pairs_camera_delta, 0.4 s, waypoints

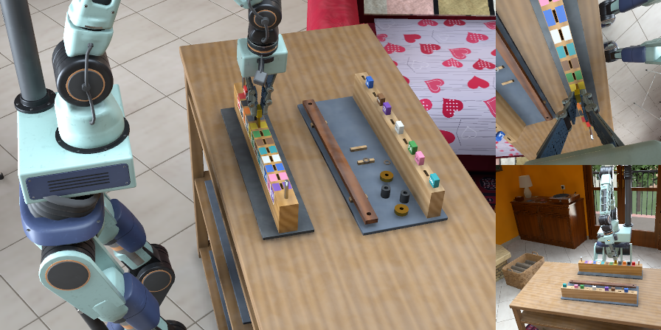R 24 -132 1779, -3 63 78, -98 14 -15, 11. Base. Camera 1169, -1 -77 -63

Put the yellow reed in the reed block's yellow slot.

position x=+0 y=+23 z=+20 rotation rx=+0.0 ry=+0.1 rz=+0.0 grip=-4
